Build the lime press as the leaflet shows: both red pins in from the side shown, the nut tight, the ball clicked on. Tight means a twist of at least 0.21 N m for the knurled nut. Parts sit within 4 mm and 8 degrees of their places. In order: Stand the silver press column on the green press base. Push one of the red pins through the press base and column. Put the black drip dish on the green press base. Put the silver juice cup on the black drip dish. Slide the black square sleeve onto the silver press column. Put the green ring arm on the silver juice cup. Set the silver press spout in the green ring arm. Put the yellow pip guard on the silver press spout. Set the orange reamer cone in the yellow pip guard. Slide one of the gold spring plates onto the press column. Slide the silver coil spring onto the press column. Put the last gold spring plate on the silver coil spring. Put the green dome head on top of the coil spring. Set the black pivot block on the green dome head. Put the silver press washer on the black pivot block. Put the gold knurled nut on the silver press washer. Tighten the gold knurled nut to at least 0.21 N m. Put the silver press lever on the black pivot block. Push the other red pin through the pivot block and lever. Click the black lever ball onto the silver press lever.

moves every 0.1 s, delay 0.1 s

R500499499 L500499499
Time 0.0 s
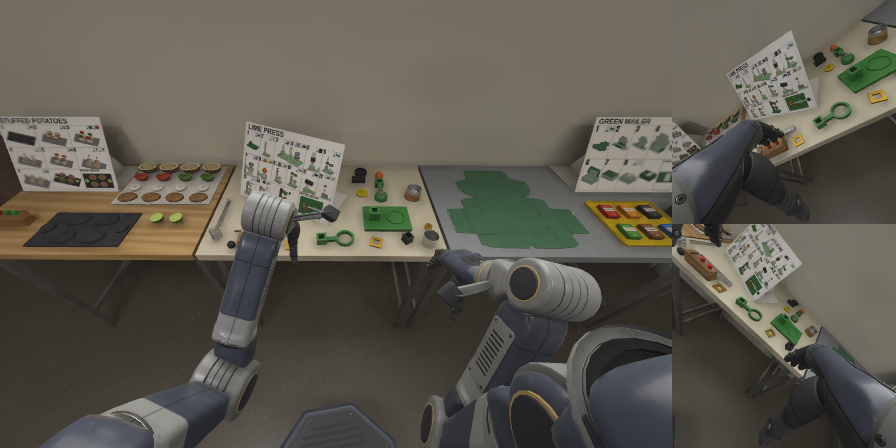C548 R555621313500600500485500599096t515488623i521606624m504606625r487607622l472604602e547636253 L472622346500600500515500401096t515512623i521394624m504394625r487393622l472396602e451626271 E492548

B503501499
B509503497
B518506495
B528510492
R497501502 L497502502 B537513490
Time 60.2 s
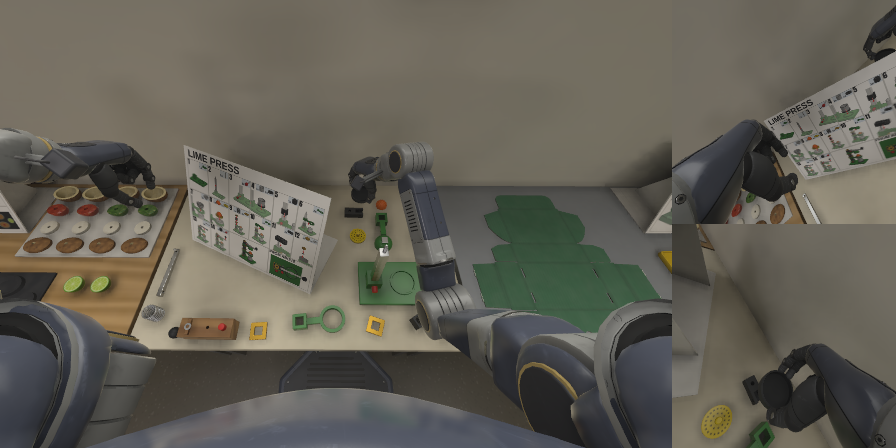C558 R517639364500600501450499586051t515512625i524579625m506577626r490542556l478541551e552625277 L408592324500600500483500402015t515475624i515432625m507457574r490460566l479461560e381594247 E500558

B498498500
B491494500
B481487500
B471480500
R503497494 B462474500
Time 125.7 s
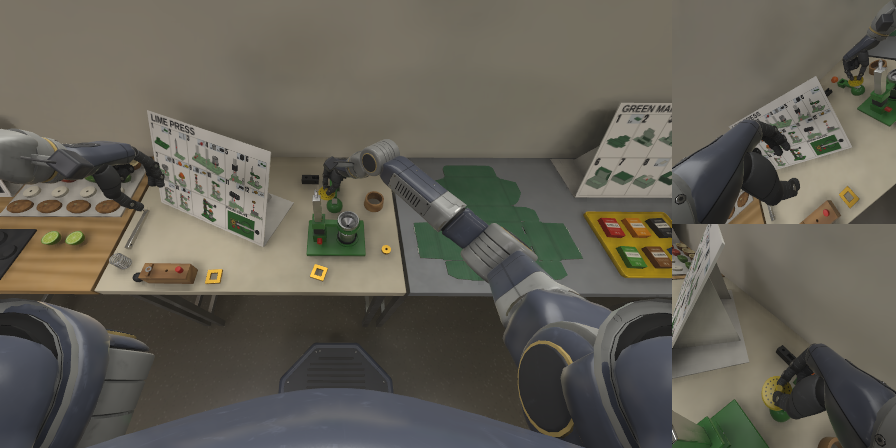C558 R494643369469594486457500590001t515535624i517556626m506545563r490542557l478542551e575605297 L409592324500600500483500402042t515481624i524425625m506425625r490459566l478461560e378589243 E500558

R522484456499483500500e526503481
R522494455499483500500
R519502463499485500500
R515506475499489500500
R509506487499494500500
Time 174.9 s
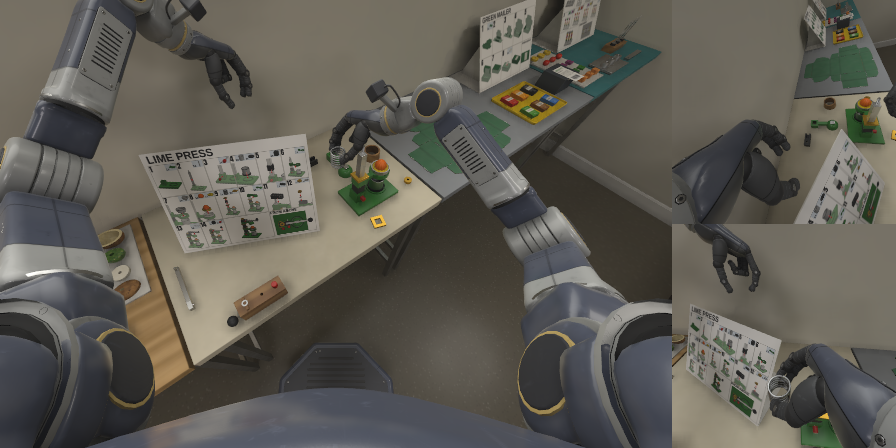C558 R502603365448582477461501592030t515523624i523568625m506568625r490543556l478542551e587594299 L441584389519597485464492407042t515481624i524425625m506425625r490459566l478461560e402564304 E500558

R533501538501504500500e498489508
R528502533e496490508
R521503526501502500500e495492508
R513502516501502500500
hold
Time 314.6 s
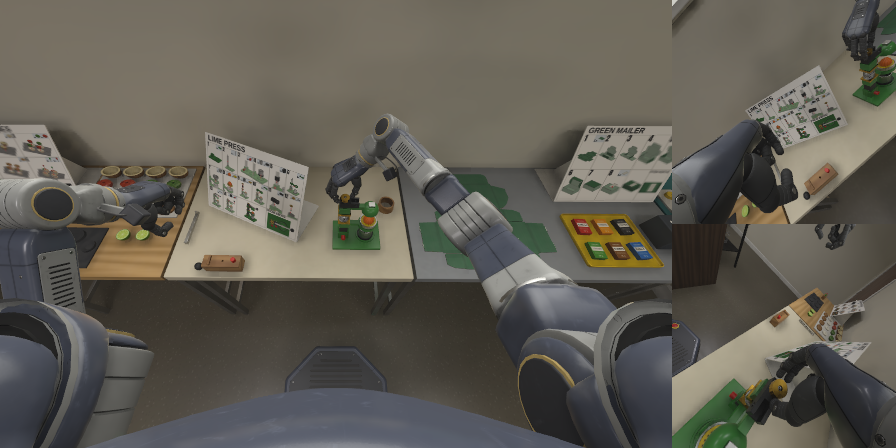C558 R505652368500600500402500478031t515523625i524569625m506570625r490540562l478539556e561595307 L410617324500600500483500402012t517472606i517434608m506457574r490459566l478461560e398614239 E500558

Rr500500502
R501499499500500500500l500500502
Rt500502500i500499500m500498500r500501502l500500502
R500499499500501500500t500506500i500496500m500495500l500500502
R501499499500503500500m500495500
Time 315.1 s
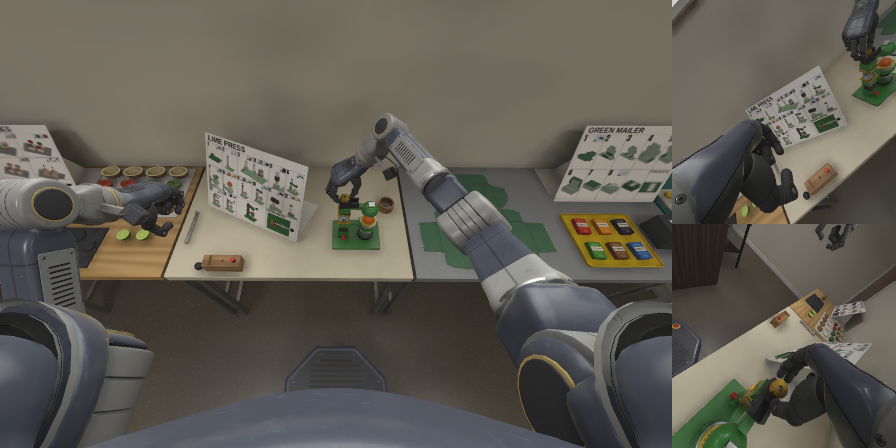C558 R505651369500600500402500478030t515524625i523569625m506569625r490540565l479539559e560595308 L409617324500600500483500402012t517472606i517434608m506457574r490459566l478461560e398614240 E500558

R502500499500517500500t500501500i500496500
R502500499500535500500t500504499i500500499m500499499e528524478
R502500498500545500500t501510497i500497499m500498498r500500497l500500497
R500499498500549501500t502514496i499496499m500496498l501500497e515531468
R499499499500550501500t503516495i499492498m500494498r500500497
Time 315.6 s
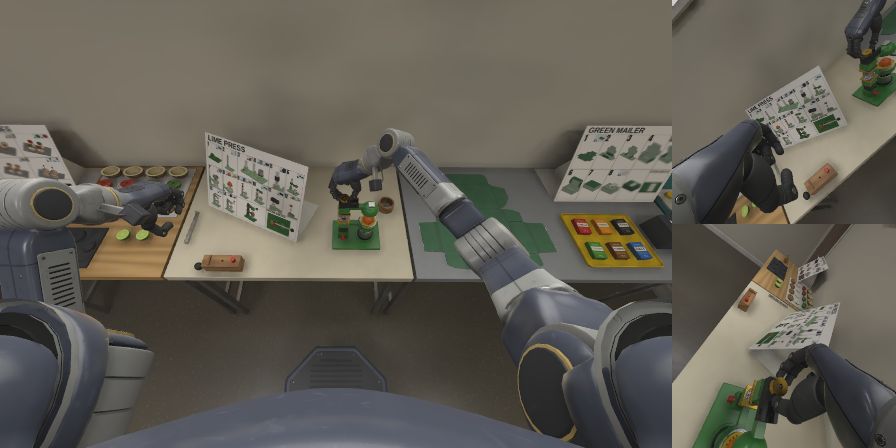C558 R505652369501600500405501531021t514529624i524567625m506564624r490540564l478539558e570604300 L409617324500600500483500402012t517472606i517434608m506457574r490459566l478461560e398614239 E500558

R499498499501549500500t504517494i498490497m500493497r500500497l501501498e495525475
R499498500501549500500t504518495i499488497m500493498l500500498
R499499500500549500500t503517495i499489497r500500497l500500498
R500498500500550500500m500495498r500500497l500500498
R501498500500552499500t504516495i498493498m500496498l500501498
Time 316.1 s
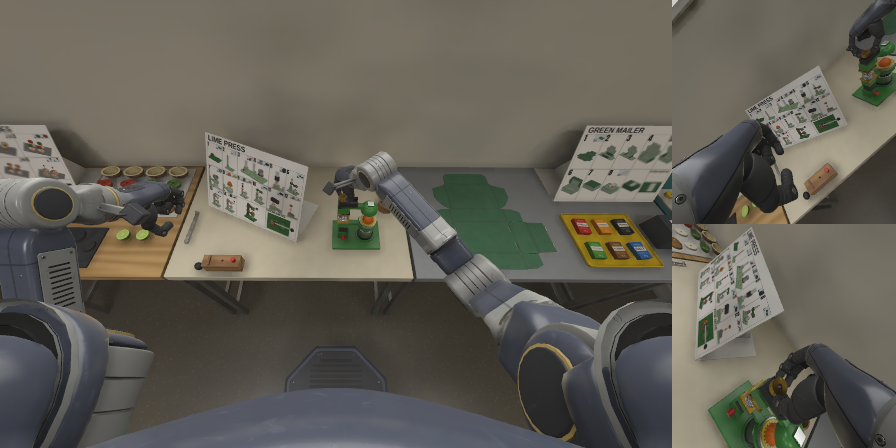C558 R505652369499600499468501595019t513530624i524565625m506561624r491540560l479540555e567617287 L409617324500600500483500402012t517472606i517434608m506457574r490459566l478461560e398614240 E500558

R501499500500553499500t505512497i498495499m500498499r499501497l500501498
R501499501501553499500t505510498i499496499m500499500l500501498e465487521
R501498501501553499500t505509498
R502498501500554499500m499500500r500501499l500501499
R502499501499553499500t505509498i499497499
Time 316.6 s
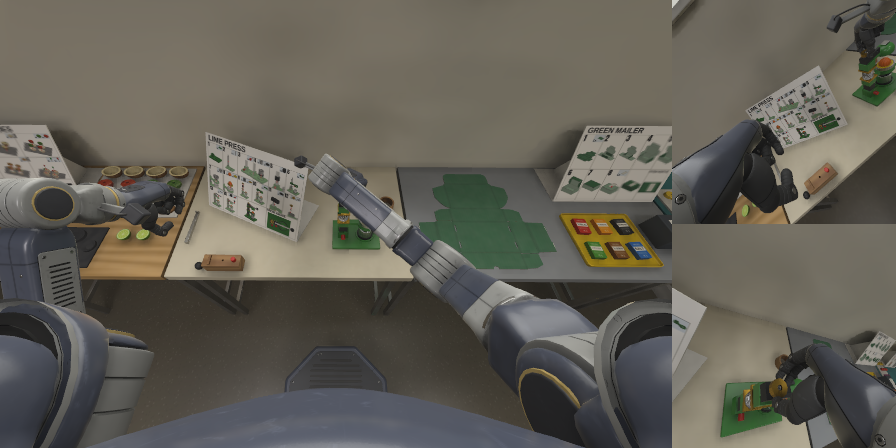C558 R506652369499600500561500579020t513528624i524564625m506562624r490541557l478541552e550614294 L409617324500600500483500402012t517472606i517434608m506457574r490459566l478461560e398614241 E500558

R501498501500548499500t505509498i499499499m500501500r500502499
R502498501500543499500i500499500
R502499500499532499500t506511498i500499500m501499500
R502499499499516500500t506514497i500497500m500496499
hold
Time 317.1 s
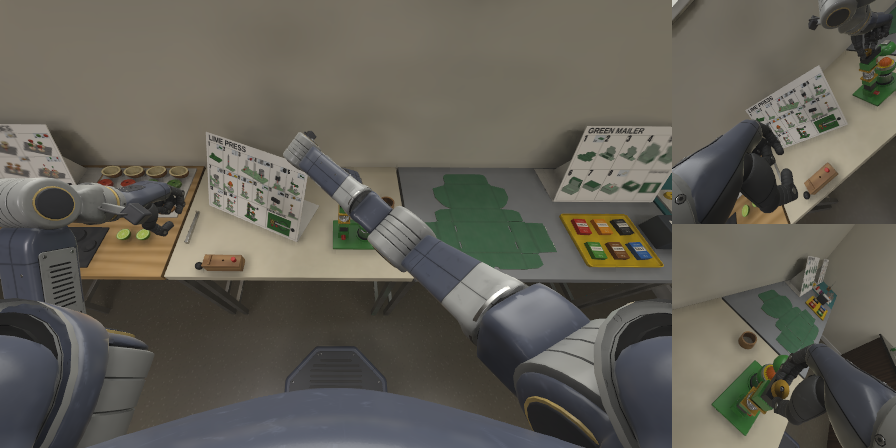C558 R506652369500600500599500516022t513527624i523564625m506564625r490543556l478542551e529598302 L410617324500600500483500402012t517472606i517434608m506457574r490459566l478461560e399614240 E500558

hold
Rt505511497i499498499
R502499499499499499500t502506499i500499499m500498499
R501499499499498499500t499500500i501500500m500501500
R502499500500488500500t500499500i500502500m500502500
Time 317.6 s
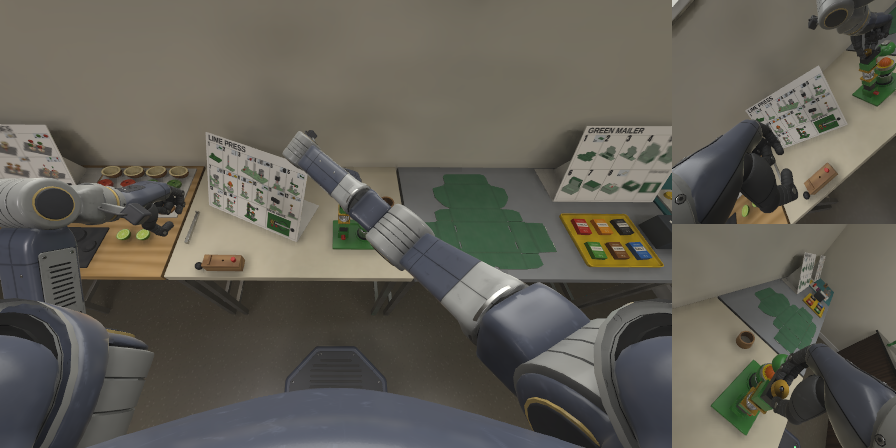C558 R506652369500600500599500516022t514527624i523564624m506564625r490543556l478542551e527597303 L410617324500600500483500402012t517472606i517434608m506457574r490459566l478461560e398614240 E500558

R502499500500472500500t500498500i500503501m500503500e528524492
R502499498499461500500t501497500i500504500m500504500
R501500497499454500500m500503500
R500500498500449500500
R500499498500447500500t500500499
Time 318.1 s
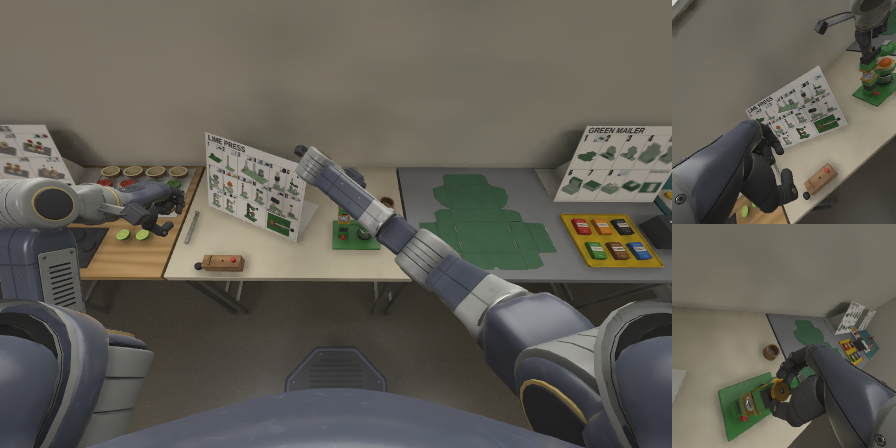C558 R506652369500600500570500572031t514522625i524568625m506568625r490543556l478542551e542609297 L410617324500600500483500402012t517472606i517434608m506457574r490459566l478461560e398614240 E500558

R499499499500448500500e540516482
R499499499500448501500
R500500499500447501500t500501500i500501500m500501500r500499502l501498502
R500499499500448501500r500498506l501498503
R500499499500450501500t501501501i500501501l500499503e524490504
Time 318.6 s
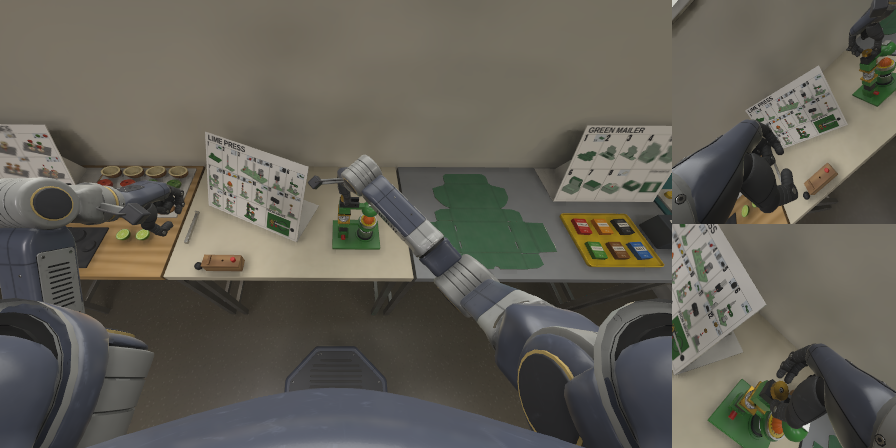C558 R505652369501600500478501598031t514523624i524569625m506569625r490542557l479541552e562618287 L409616324500600500483500402012t517472606i517434608m506457574r490459566l478461560e398614240 E500558

R501499500500451501500l500499505
R502499500500451501500r500500502
R501499500500451501500r500500502
R501498500499451501500r500500502l500500502
R500498499499452501500r500500502
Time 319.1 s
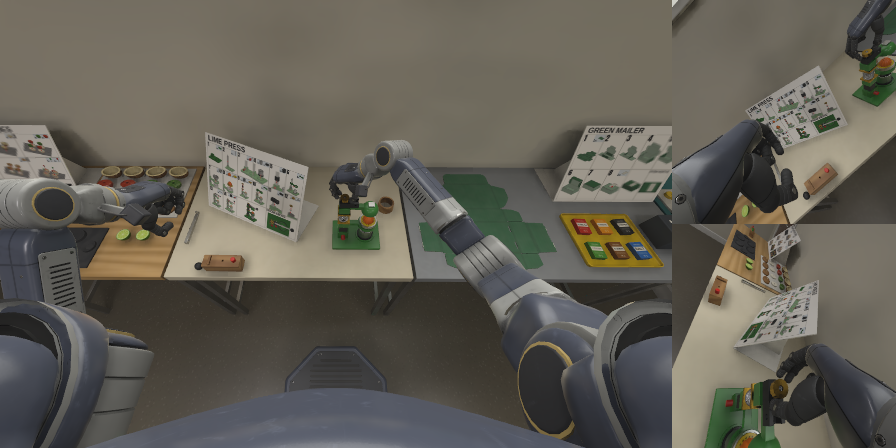C558 R505652369501600500409501541031t515523625i524569626m506569625r490541563l478539558e570610294 L409617324500600500483500402012t517472606i517434608m506457574r490459566l478461560e398615240 E500558

R500498498500454501500r500500502
R499497498500461501500
R499497498500478501500l501500501
hold
R502499498500499500500
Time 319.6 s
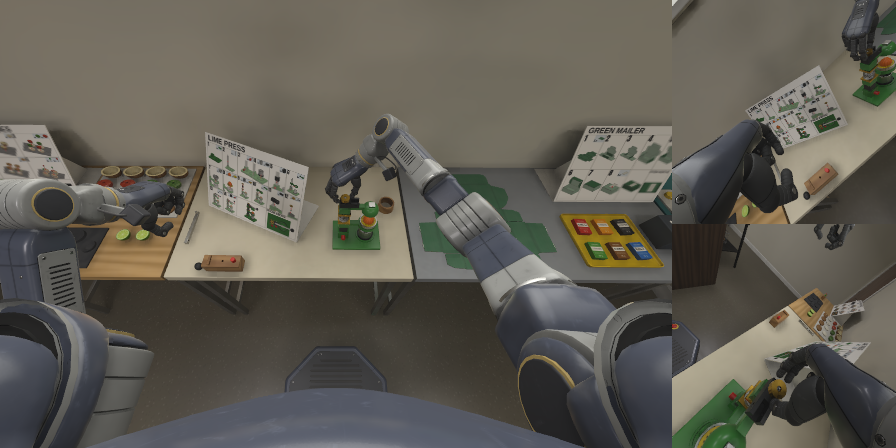C558 R505652368500600500402500479031t515523625i524569626m506569625r490541565l479539559e560596307 L410617324500600500483500402012t517472606i517434608m506457574r490459566l478461560e398614239 E500558

hold
hold
R501499499500502500500t500504500i500496500m500498501
R501499499500506500500t500506500i500495500m500496501
R501500499500521499500m500496500
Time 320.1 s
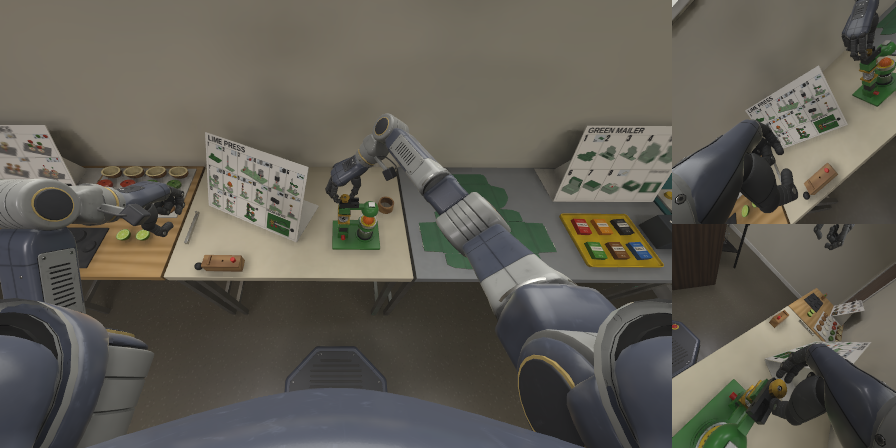C558 R505651369500600500402500480028t515525625i524567626m506569625r490541566l479539560e560596308 L409617324500600500483500402012t517472606i517434608m506457574r490459566l478461560e398615239 E500558

R502501499500537499500t500504499i500498499m500499499
R502500498500545500500m500498499e526529471
R501499498501547501500m500499500
R500498499501548501500t502503499m500501500
R500498500500548501500t502508498i499496499m500499499r500500499l500500499
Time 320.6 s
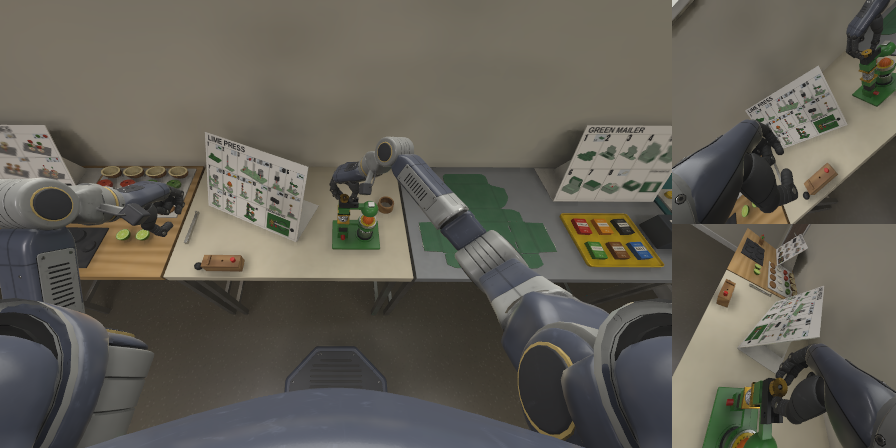C558 R505651369500600500414500551023t514528624i524566625m506565625r490541566l479539560e570608296 L409616324500600500483500402012t517472606i517434608m506457574r490459566l478461560e398614240 E500558

R500499500500548500500t502513497i499494499m500496499r500500497l500500497
R500500500500549500500t503519495i498491498m500493498
R500500500500551500500r500500497l501500497
R500500499500552499500t506515496r500500497l501501497
R501500500500553499500t507511498i499494499m500499500
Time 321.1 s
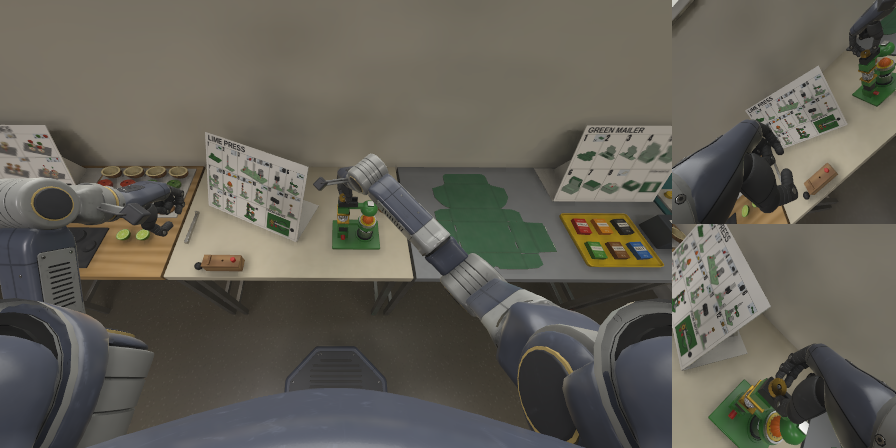C558 R505651369499600499489501599018t510530624i524565625m506561624r490541562l479539556e565617288 L409616324500600500483500402012t517472606i517434608m506457574r490459566l478461560e398614240 E500558

R501500501500554499500t508508498i499496499m500501500r500500497l500500498e464486521
R500499501500554499500t508506499i500497499m500502501l500500498
R500499501500553499500t509504500m500503501r500501498
R498499501500551499500t507503500i500501500m500503501l500501499
R497498501500547499500t508499501i500503501m500502501r500500503l500500503
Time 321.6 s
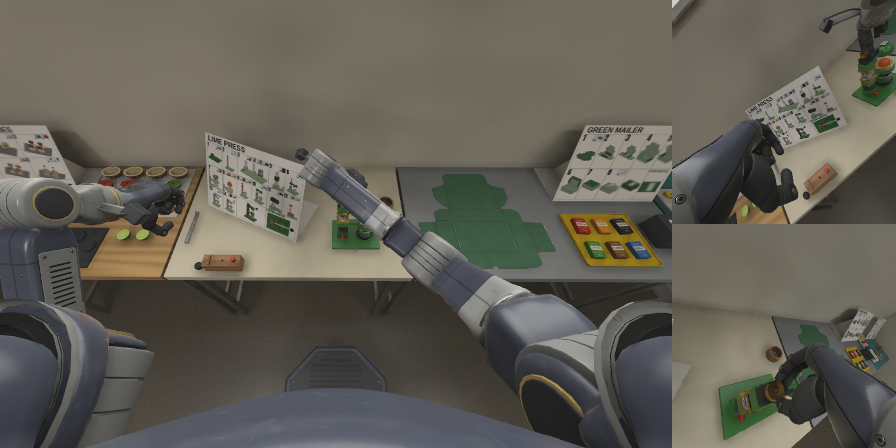C558 R507652369499600500577501564017t506530623i524561624m506563624r490541558l479540553e545611297 L409617324500600500483500402012t517472606i517434608m506457574r490459566l478461560e397614241 E500558

R496498501500543499500t512499501r500499504l500499504
R498499501500531499500t514501501l500499503
R501499499499515500500t513504500r500500502l500500502
Rt507504500r500500502l500500502
Rt503504500
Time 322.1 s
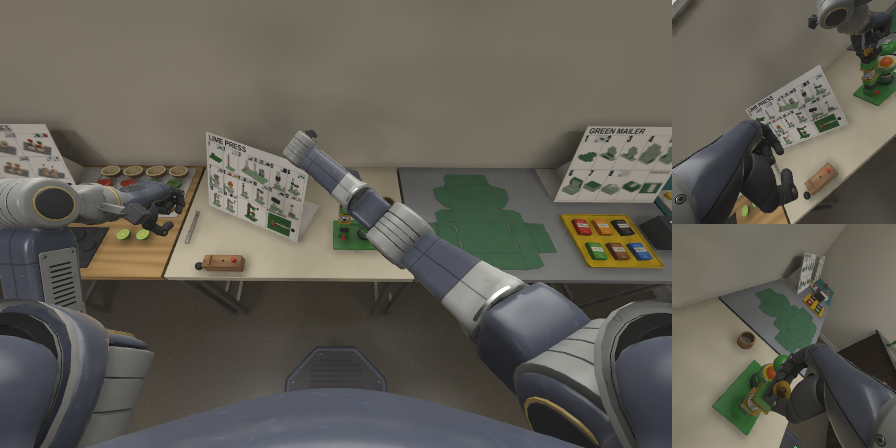C558 R507652369500600500599500515023t519527625i524564625m506565626r490540563l478539557e528597302 L410617324500600499483500402012t517472606i517434608m506457574r490459566l478461560e399614239 E500558

Rm500498500r500500502l500500502
Rt498504499m500499500r500500502
Rt497502499i500502500m500502500
R501499499500499500500t496498499i500505500m500506500
R502499499500496500500t495497499i500505500m500506499
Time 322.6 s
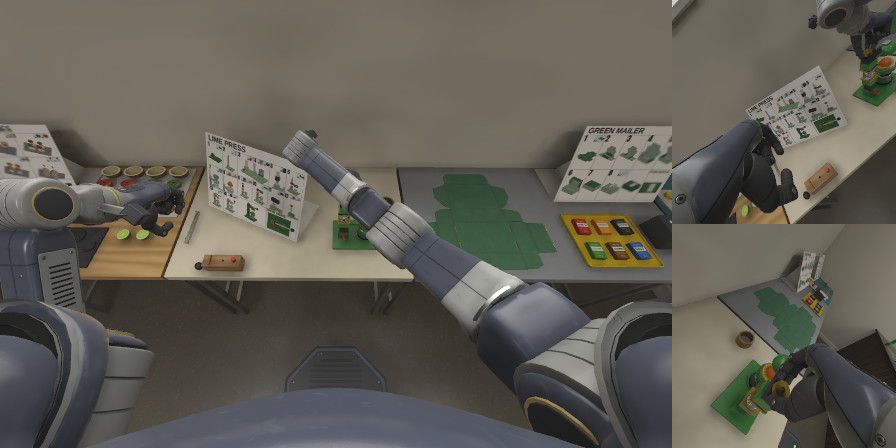C558 R506652369500600500599500515023t520528625i524565625m506566626r490540566l478539559e528597303 L410617324500600500483500402012t517472606i517434608m506457574r490459566l478461560e399614240 E500558

R503499499500483500500t496497499
R502499499500468500500t496498499m500501500e531526491
R501500498500458500500
R501500498500453500500m500499500
R501500499500449500500m500499500
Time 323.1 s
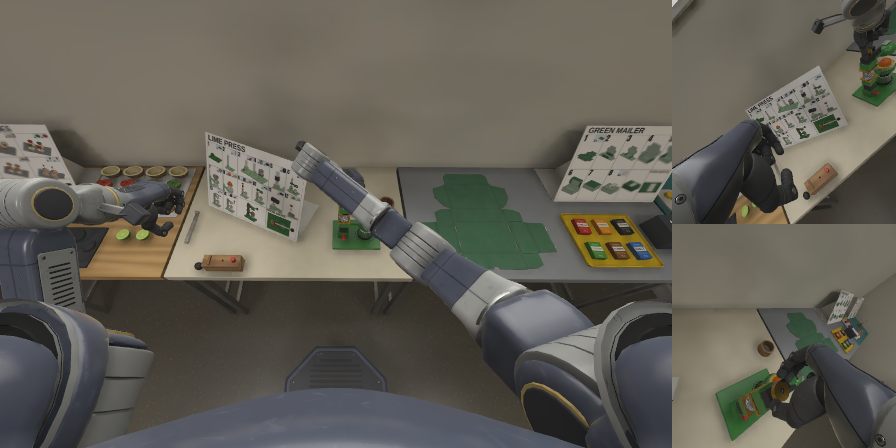C558 R506651369500600500579500562032t514523624i524570625m506571625r490540566l478539559e539607299 L410617324500600500483500402012t517472606i517434608m506457574r490459566l478461560e398614240 E500558

R500499499500447500500e543519481
R500499499500447501500t500501500
R500499500500448501500
R500499500500448501500t501500501
R500499499501449501500t501500501e528496498
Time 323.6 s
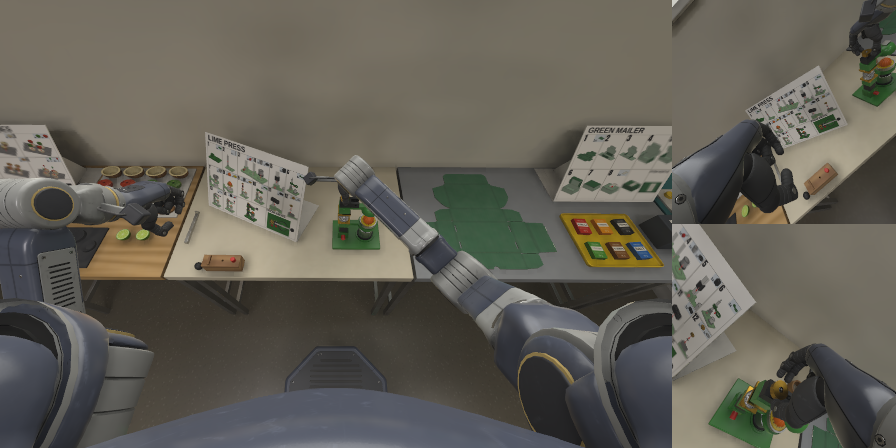C558 R505651369501600499492501600031t514524624i524570625m506570625r490540566l478539559e560617289 L409617324500600500483500402012t517472606i517434608m506457574r490459566l478461560e398614240 E500558

R501500499501450501500
R502500500500451501500
R501499500499452501500
R501498500499451501500
R501498500499450501500
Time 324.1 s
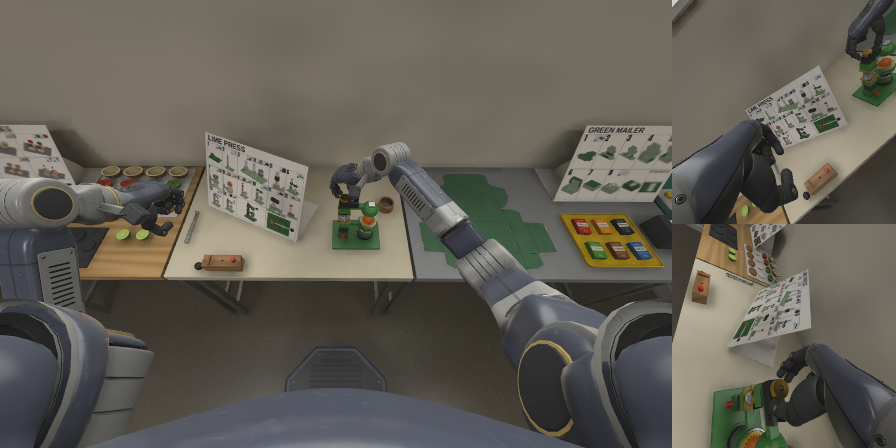C558 R505652369501600500415501553031t515524625i524570625m506570625r490540566l478539559e571611292 L409617324500600500483500402012t517472606i517434608m506457574r490459566l478461560e398614240 E500558

R500498500499452501500
R500498499500453501500
R500497498500466502500
R499497498500485501500
hold
